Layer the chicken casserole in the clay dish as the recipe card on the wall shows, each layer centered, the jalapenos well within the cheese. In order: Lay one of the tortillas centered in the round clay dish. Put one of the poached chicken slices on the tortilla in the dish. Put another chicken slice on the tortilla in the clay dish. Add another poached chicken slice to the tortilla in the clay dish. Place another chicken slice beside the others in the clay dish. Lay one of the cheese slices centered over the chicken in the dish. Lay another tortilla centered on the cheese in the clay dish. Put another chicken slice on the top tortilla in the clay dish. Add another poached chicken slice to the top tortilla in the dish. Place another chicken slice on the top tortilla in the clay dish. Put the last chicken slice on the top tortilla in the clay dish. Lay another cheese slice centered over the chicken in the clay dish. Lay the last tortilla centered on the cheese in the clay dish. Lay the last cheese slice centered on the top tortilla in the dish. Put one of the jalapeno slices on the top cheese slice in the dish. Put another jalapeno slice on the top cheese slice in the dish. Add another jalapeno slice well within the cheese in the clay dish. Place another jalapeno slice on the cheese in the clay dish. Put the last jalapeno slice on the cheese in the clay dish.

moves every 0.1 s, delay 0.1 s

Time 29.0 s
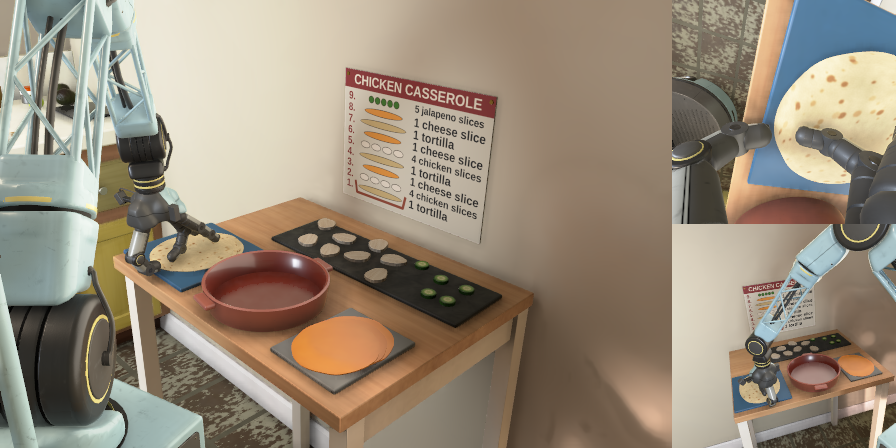C523 R415655550505600508553490585025t500475658i530625657m500523660r470625657e421500466

R500499500
hold
hold
hold
hold
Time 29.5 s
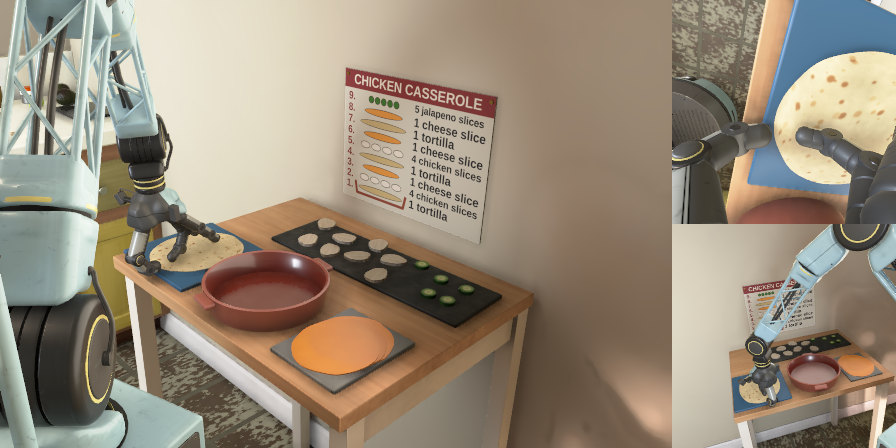C523 R415655550505600508553490585024t500475658i530625657m500523660r470625657e421501466

hold
R500502499
R500503499t500502500m500499500
Rt500505500m500495500
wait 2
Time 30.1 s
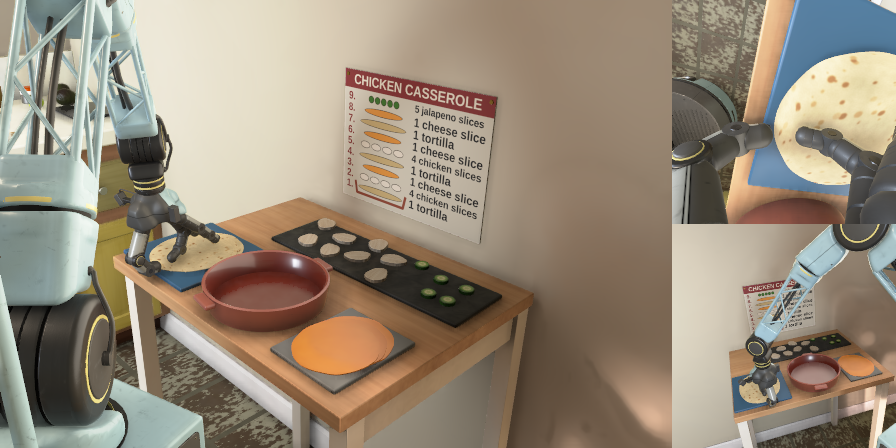C523 R415655550505600508553490585022t500477657i530625657m500522660r470625657e421501466

Rt500503500m500495500
hold
Rt500503500m500496500
Rt500503500m500496500
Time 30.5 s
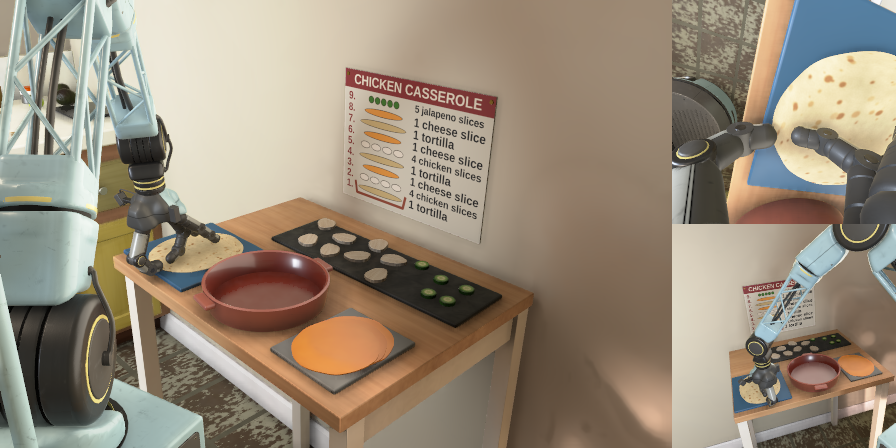C523 R415655550505600508553490584013t500480658i530625657m500517660r470625657e421501466

Rt500503501m500496501
Rt500503500m500496500
Rt500504500m500496500
Rt500504500m500495500
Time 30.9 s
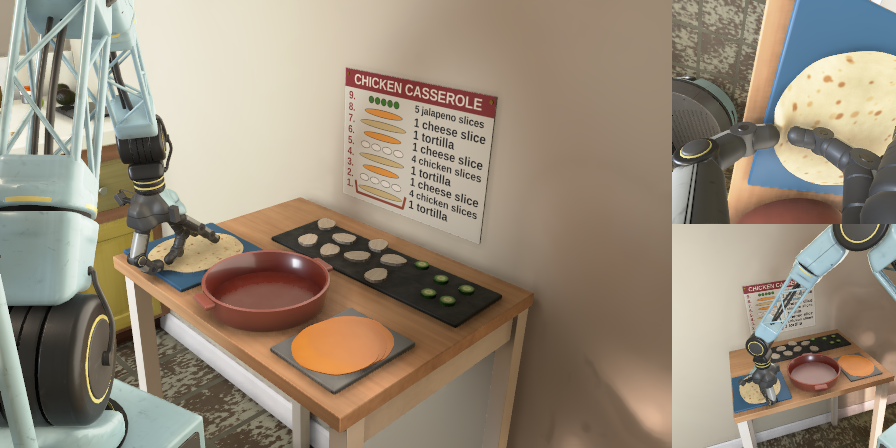C523 R415655550505600508553490585007t500483658i530625657m500513660r470625657e421501466

Rt500504500
Rt500504500m500496500
Rt500504500m500495500
Rt500504500m500500501
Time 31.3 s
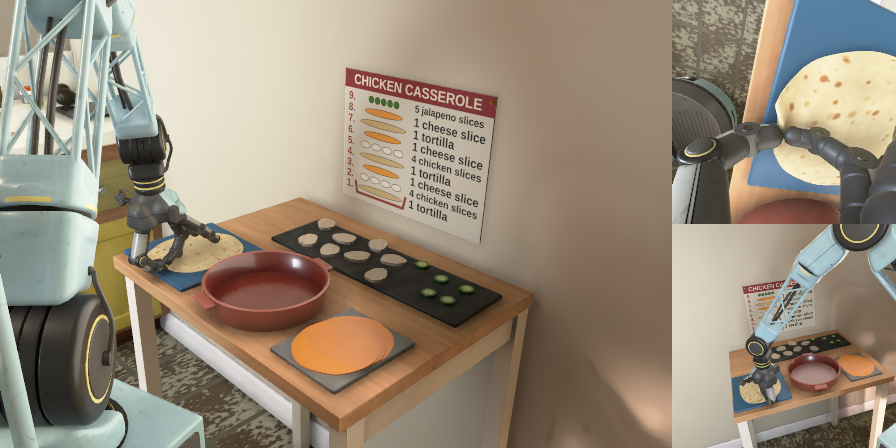C523 R415655550505600508553490585000t500487658i530625657m500510660r470625657e421501466

Rt500502500
Rt500502498i500498501m500496498r500498501
R500502500t500503498i500495504m500493497r500495504
Rt500504497i500493506m500491496r500493506
Ri500492506m500491496r500492506
R500499500i500492506r500492506
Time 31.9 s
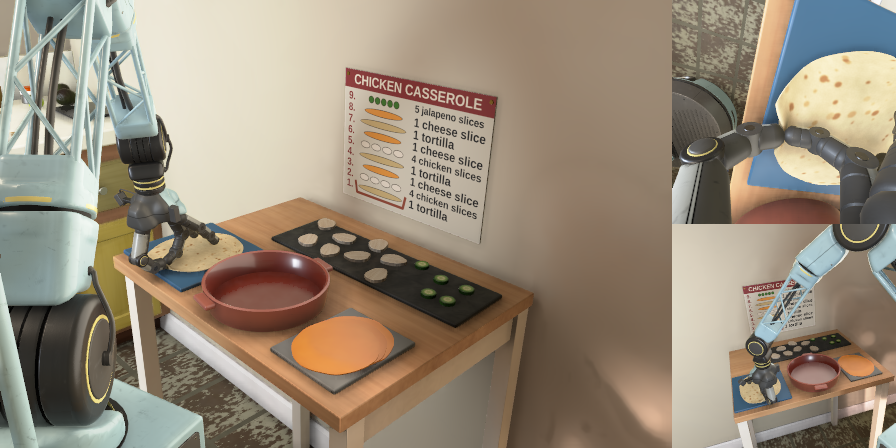C523 R415655550505600508553490584000t500489658i530621660m500510660r470621660e421501466

R500496500i500492506r500492506
R501492501i500492505r500492505
R502489503i500492505r500492505
R503485505i500492505r500492505
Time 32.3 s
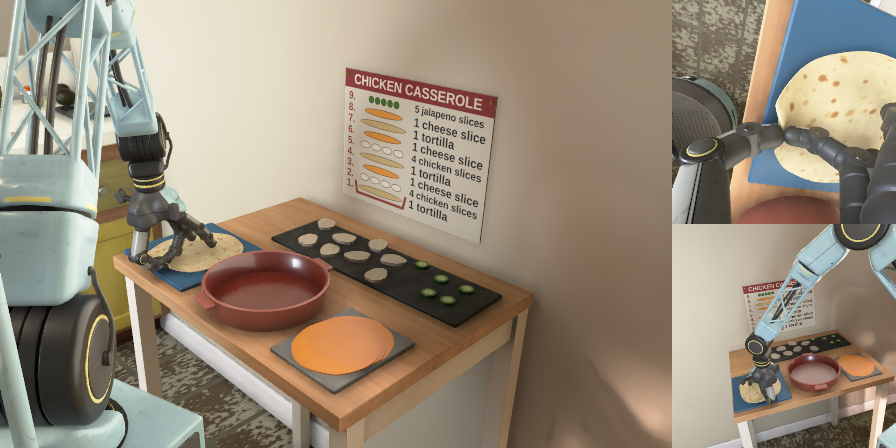C523 R415654550505600508553490585000t500488658i530611668m500509660r470611668e422500465

R504482507i500492505r500492505
R506481508i500492505r500492505
R506484508i500493504r500493504
R504490505
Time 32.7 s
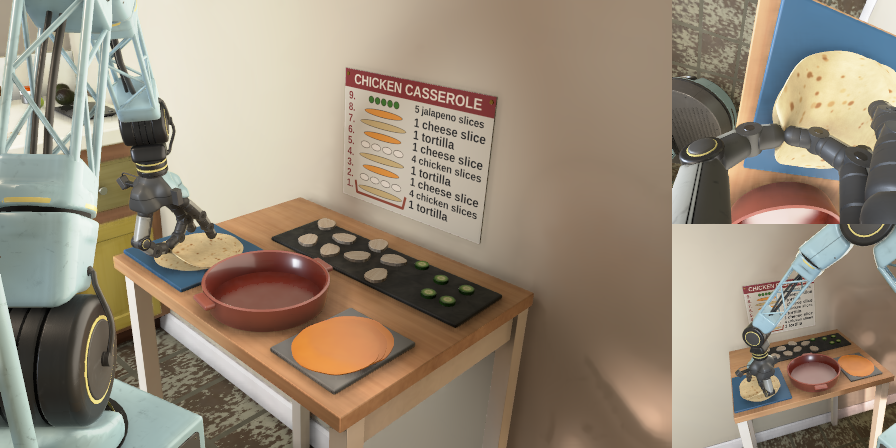C523 R417646553505600508553490584000t500488658i530601674m500509660r470601674e423498463

hold
hold
hold
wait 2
R501493503
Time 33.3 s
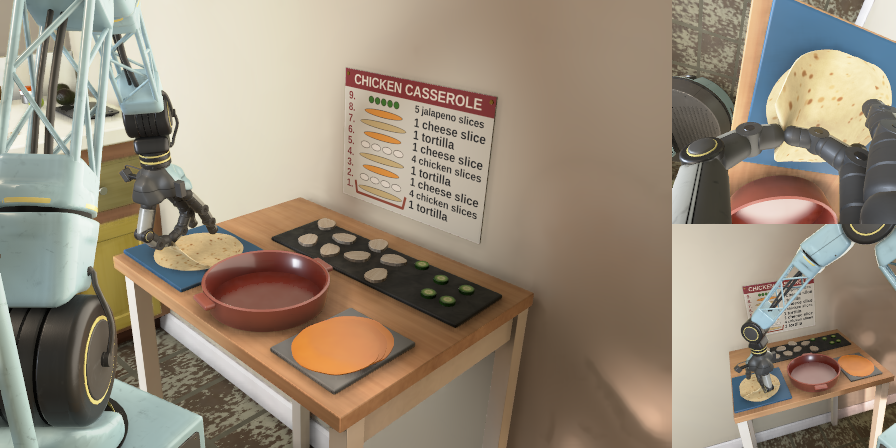C523 R418644554505600508553490585000t500488658i530597676m500509660r470597676e424498462

R503485506m500493496
R507474510501499500500
R510465513501498500500
R512460514500495500500
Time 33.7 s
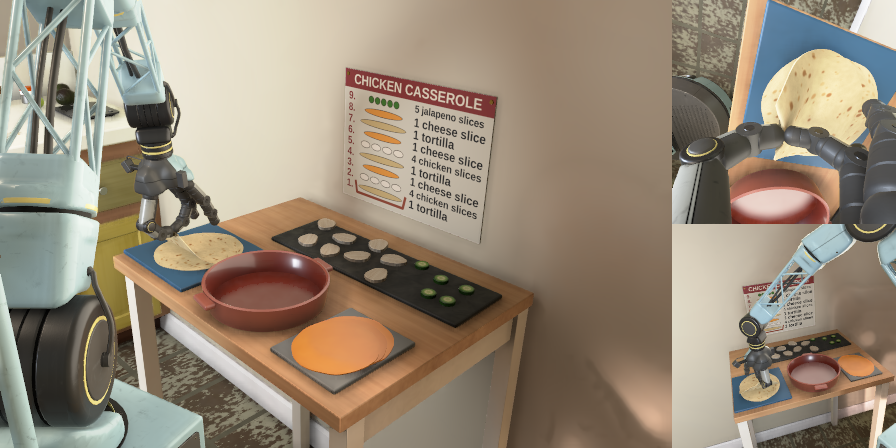C523 R419638557505599509552490585000t500488658i530597676m500509660r470597676e424496460

R514458515500491500500t500504498
R517457515501487499500m500494497
R521457514501483499500
R527460510501480500500
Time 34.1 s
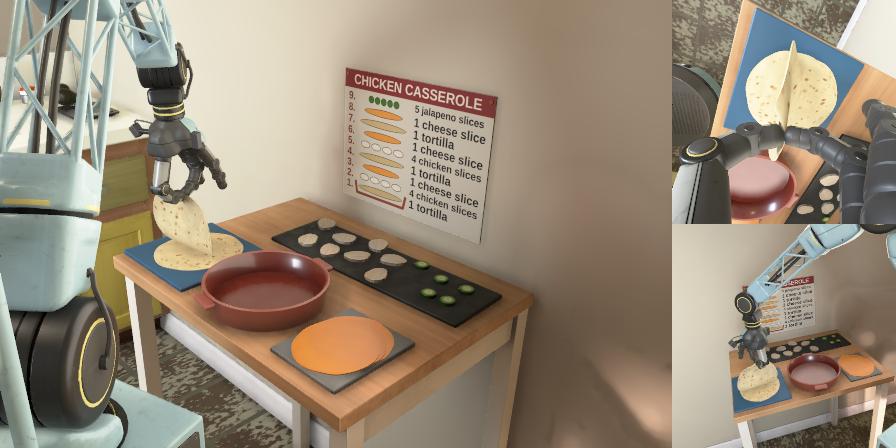C523 R425619563505599510541489591000t500488658i530597676m500509660r470597676e429493455

R536466505502478500500
R544475497502477500500
R548482491502477500500
R551489487502479500500
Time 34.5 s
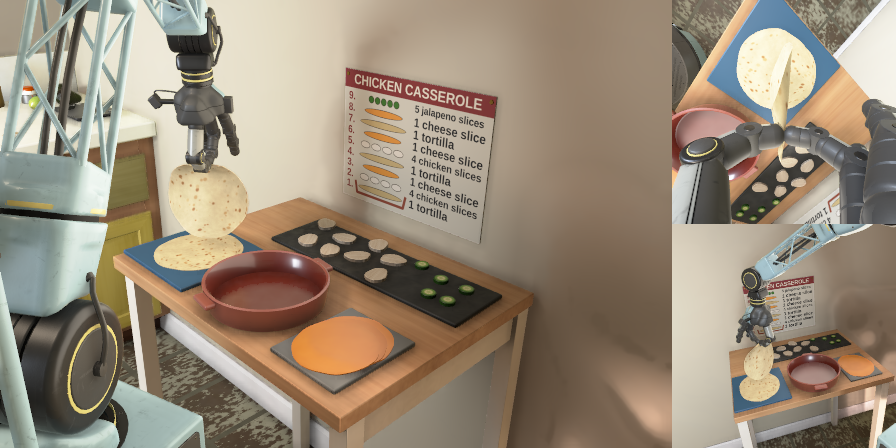C523 R440604565501599514509486599000t500488658i530597676m500509660r470597676e438490449

R549495484501481500500
R537505481500486500500
R524516478500492500500
R514521475499496499500
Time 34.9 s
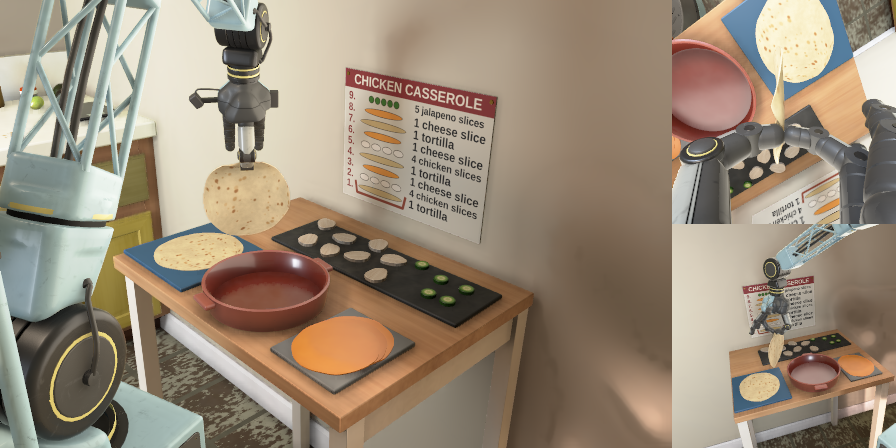C523 R460602558497599515481485597000t500489658i530597676m500509660r470597676e447488442

R509521471
R507521471
R507520471499501500500
R506520473
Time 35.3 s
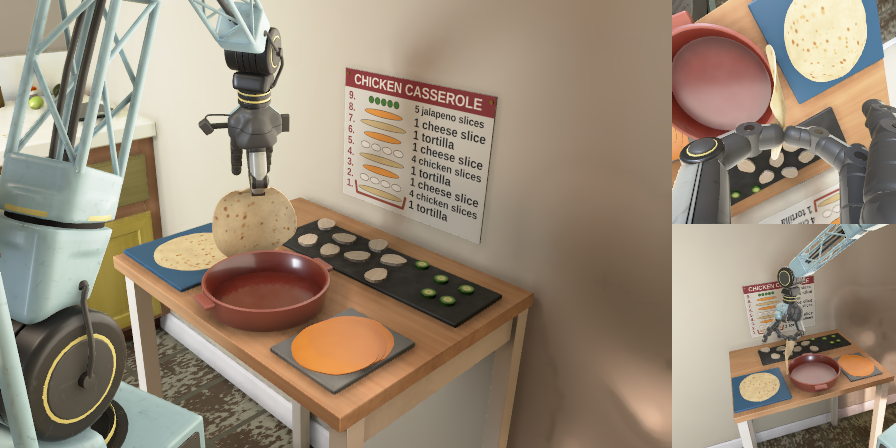C523 R465612547497599514478485596000t500489658i530597676m500509660r470597676e448486437

R506520475499500500500
R505520476
R505521477499500499500
R505521478498500499500
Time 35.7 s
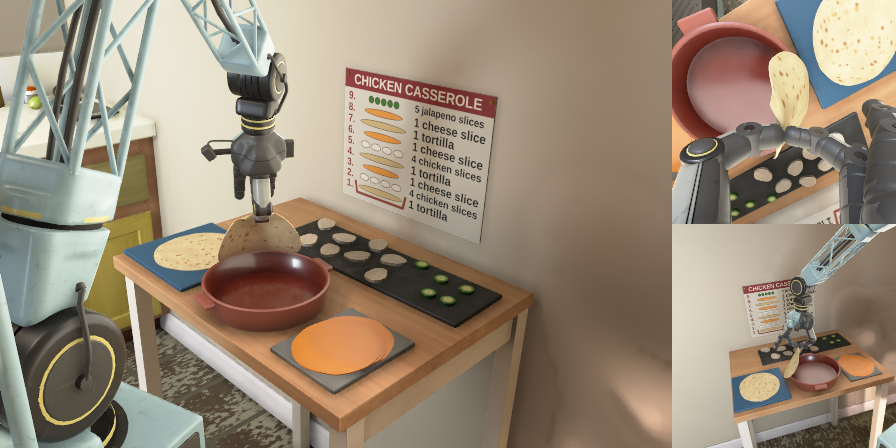C523 R467621535497599513478486597000t500489658i530597676m500509660r470597676e449484434

R505521478
R506523477
R506524475499500500500
R506525476497500500500
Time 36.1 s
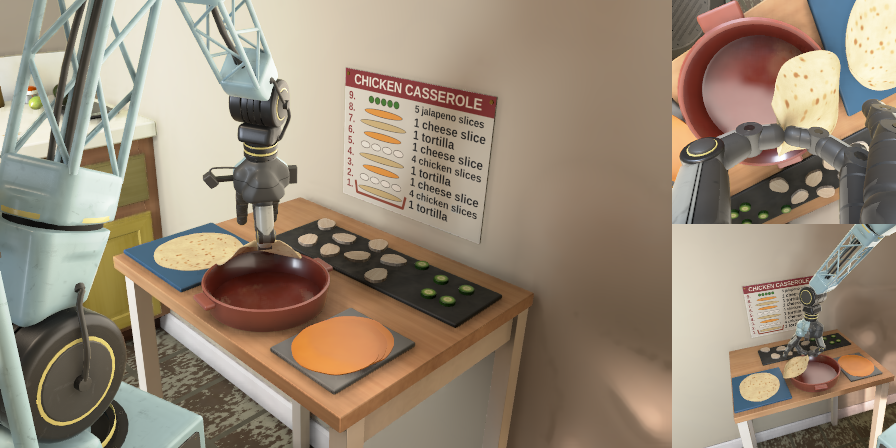C523 R470631525498599512478488597000t500489658i530597676m500509660r470597676e450484433

R506526478496500499500
R504525483493500498500
R502521487491500498500
R502518492490500498500
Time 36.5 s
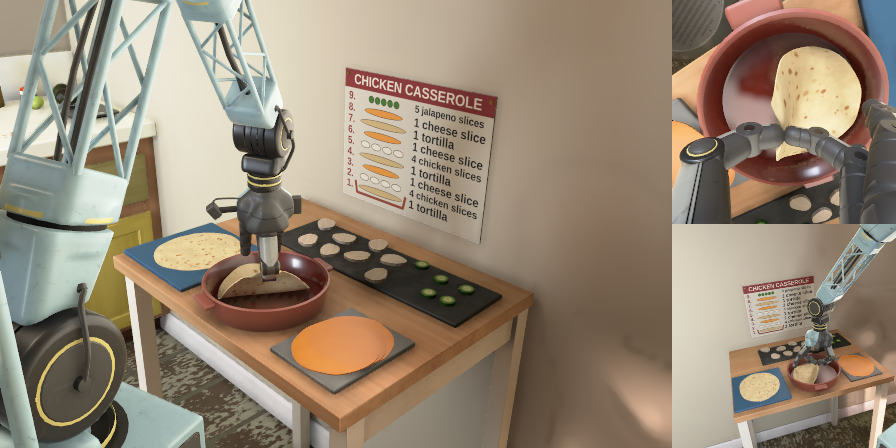C523 R472642516499600506478494597000t500489658i530597676m500509660r470597676e452486437

R502514495491500498500
R501508498495500498500
hold
hold
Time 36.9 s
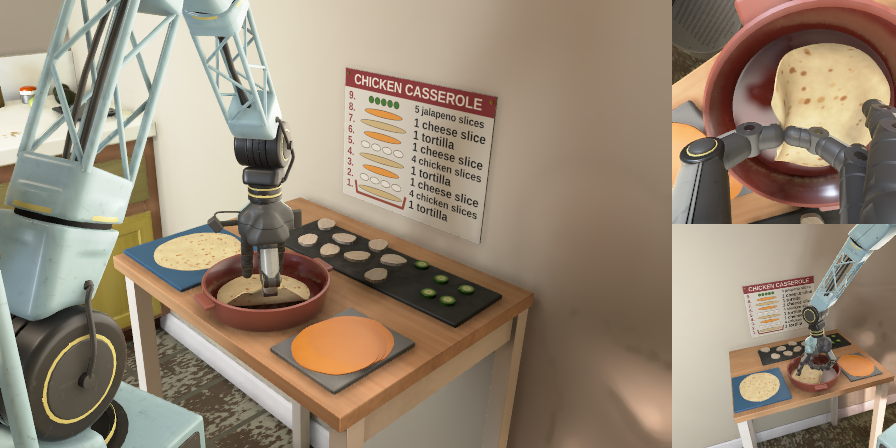C523 R473648513501600494478506597000t500489658i530597676m500509660r470597676e453490444

hold
R500500497
R501500493
R502500490
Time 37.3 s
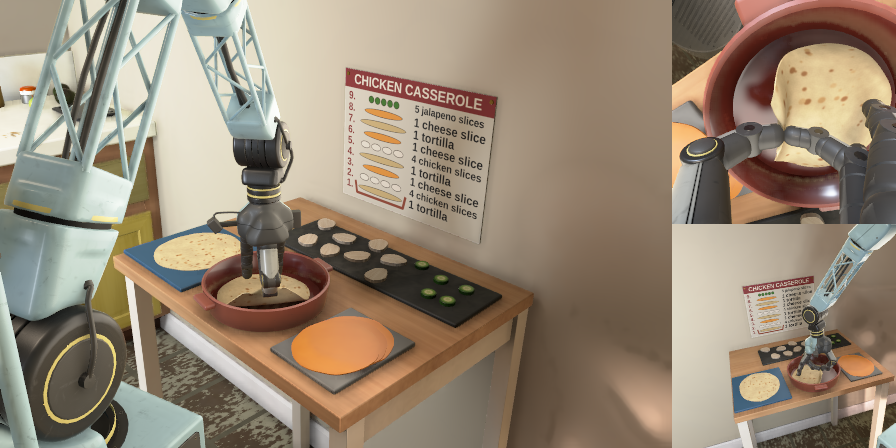C523 R473648512502600494478506597000t500489658i530597676m500509660r470597676e453490444

R503500490
R502500491
R502500492
Rt500500498i500507496m500498498r500507496
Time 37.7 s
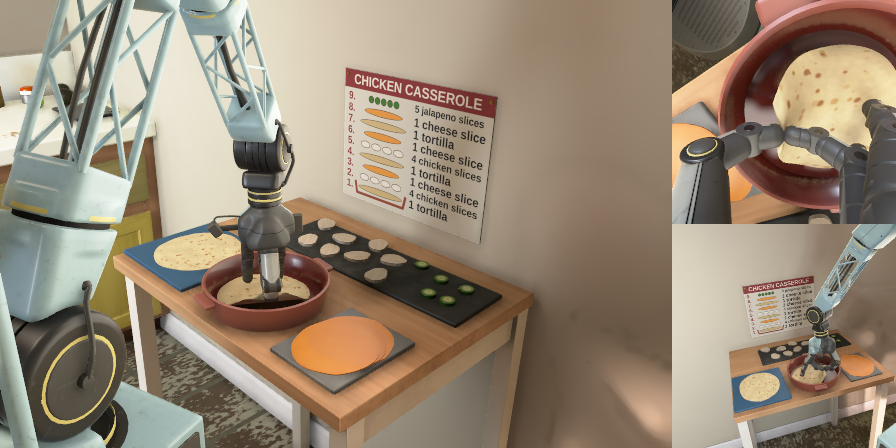C523 R474648508502600494478506597000t500489658i530597676m500509660r470597676e452489442

Rt500495499i500519488m500504499r500519488
R500500500t500491500i500520487m500509500r500520487
Rt500491500i500518488m500510500r500518488
Rt500494501i500513490m500506501r500513490
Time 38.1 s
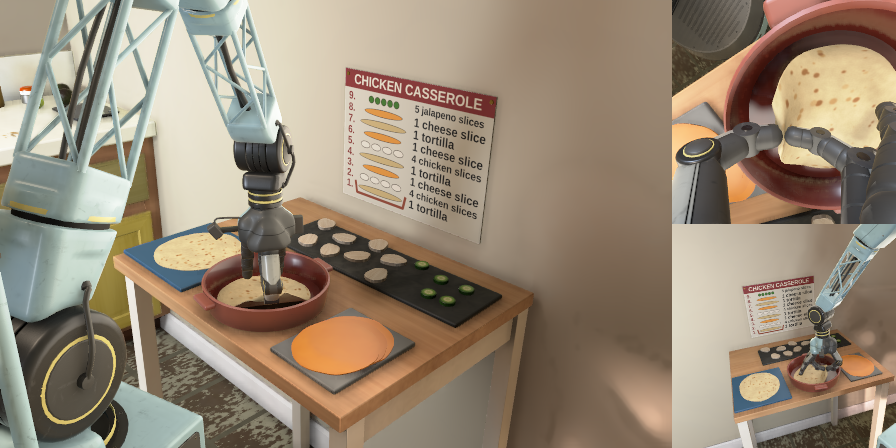C523 R474648507502600494478506597004t500485657i530612667m500512659r470612667e452489441

hold
Rt500499500
hold
hold
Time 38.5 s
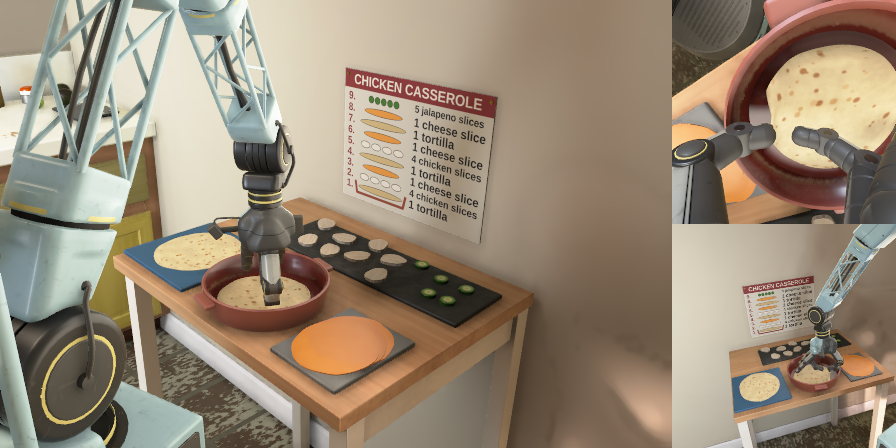C523 R474648507502600494478506597016t500479658i530624657m500519660r470624657e452489441

hold
R500493502500499500500t500497500m500503500
R501485507500497500500t500493500m500507500
R504482522500491500500t500490501m500510500
R507485537501485501500t500489501m500511500
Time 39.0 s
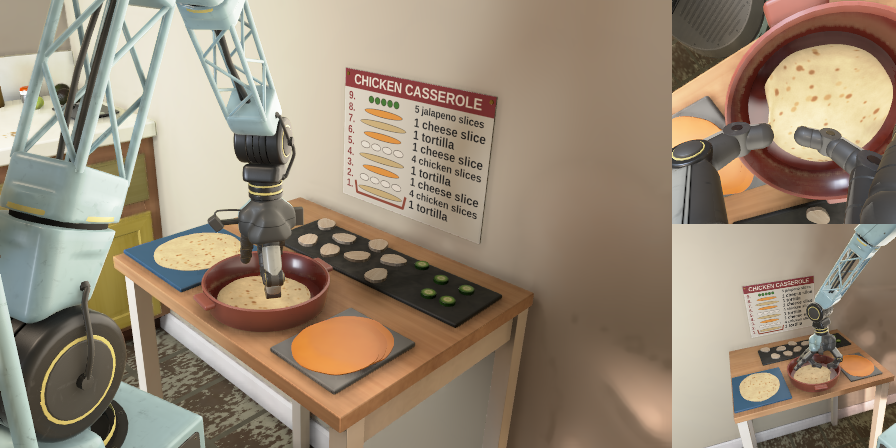C523 R474644510502600494474506596024t500475658i530625657m500523660r470625657e452488440

R509492548501481501500t500489502m500510500
R509498552502479501500
R509501553502478501500t500496501
R510502553502478501500t500498499
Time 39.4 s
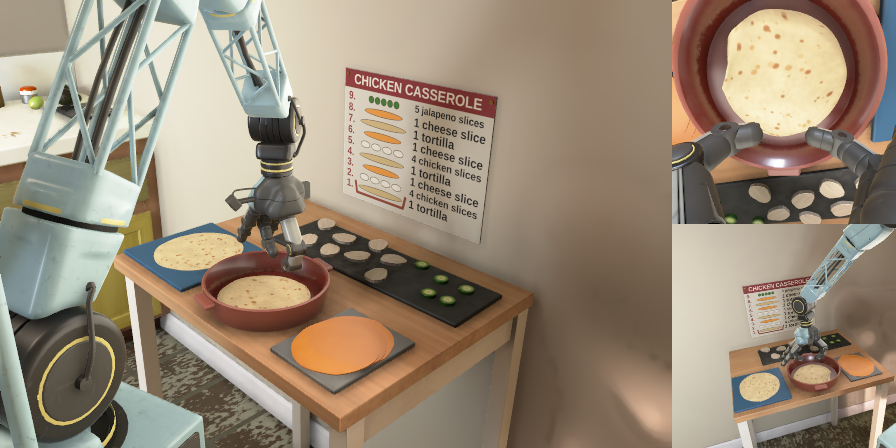C523 R478641531502600496447504585046t500464659i530625657m500534660r470625657e457493447

R510501553503478501500
R509501553503478501500t500500499
R509501553502479501500
R510502554502479501500
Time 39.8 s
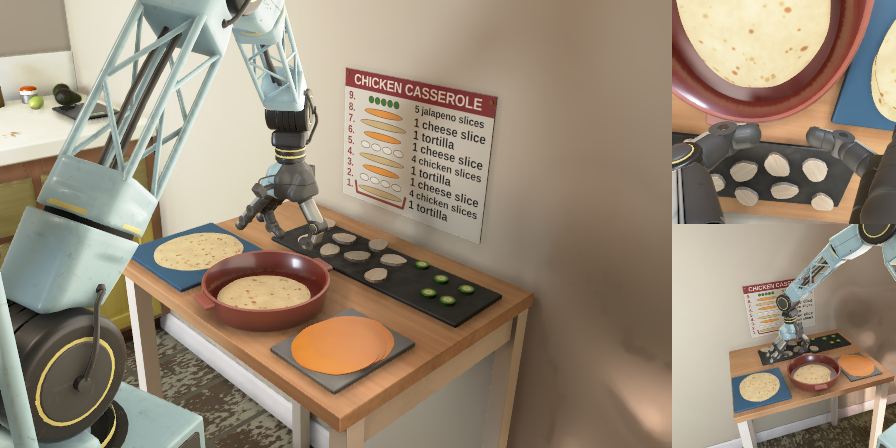C523 R482641554501600499422501562048t500463658i530625657m500534660r470625657e466504459

R510504554502479501500
R509506551502479502500
R508512543502482501500
R506518533502487501500
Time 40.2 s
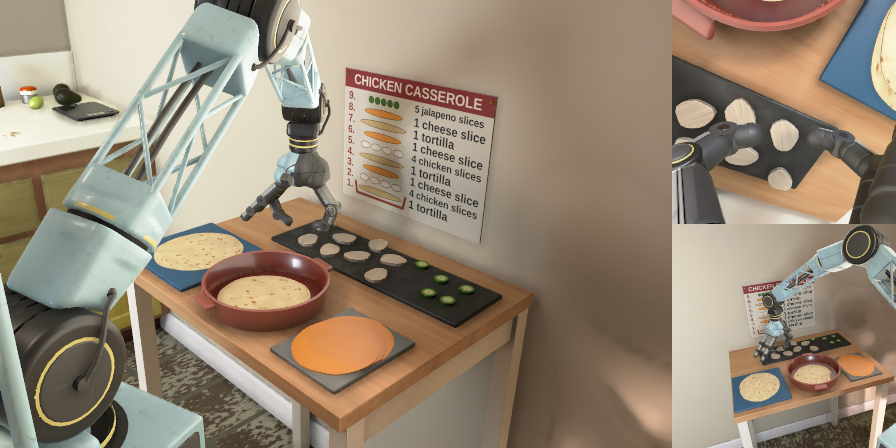C523 R486644577498600500406498534047t500464658i530625657m500534660r470625657e474520473

R503519519501492500500
R502517509501497500500
R500509503
R500502500501500500500
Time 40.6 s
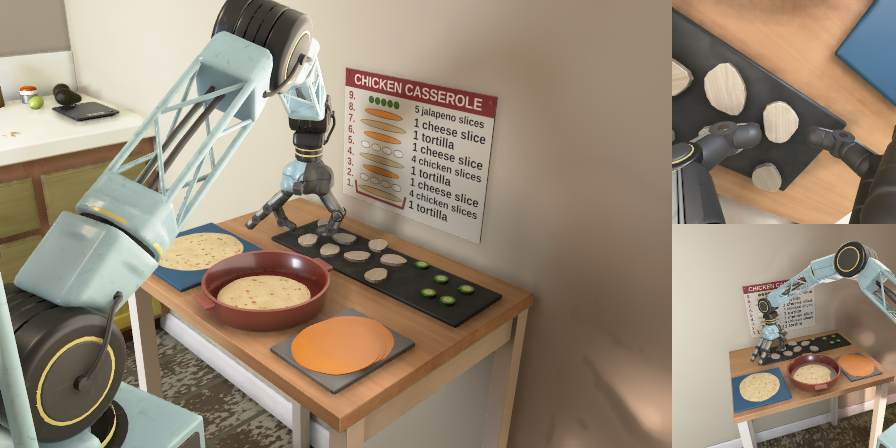C523 R488651585497600500403497524047t500464658i530625657m500534660r470625657e477531481

hold
hold
hold
R500502499500498500500
